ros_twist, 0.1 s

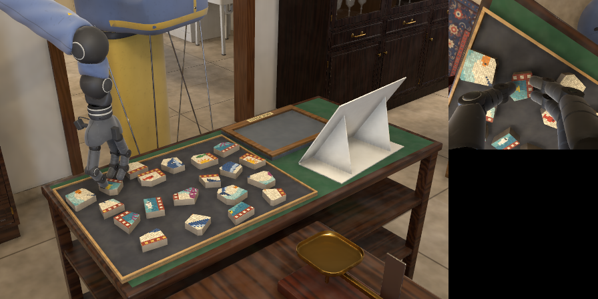R 509 -781 46, 0 0 -100, -12 99 0, 25, tips 0 -25 177, 15 21 178, -15 25 178. Camera 1422 -1536 710, -51 73 -46, 82 57 -2

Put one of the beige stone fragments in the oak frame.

twist: {linear: {x: -0.001, y: 0.001, z: 0.036}, angular: {x: 0.00, y: 0.00, z: 0.00}}
gripper: {position: 0.011}
thumb: {thumb_x: 0.000, thumb_y: 0.000, thumb_z: 0.000}
index: {index_x: 0.000, index_y: 0.000, index_z: 0.000}
middle: {middle_x: 0.000, middle_y: 0.000, middle_z: 0.000}
